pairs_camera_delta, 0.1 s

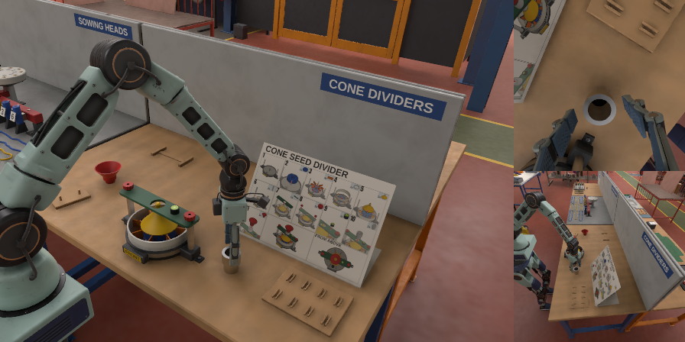R -70 215 1160, -4 86 51, 19 51 -84, 80. Base. Camera 1714, 5 -86 -52

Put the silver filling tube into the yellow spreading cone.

position x=-1 y=+14 z=+9 rotation rx=+0.1 ry=+0.0 rz=-0.1 | base forward=+0 left=+0 turn_left=+0.0
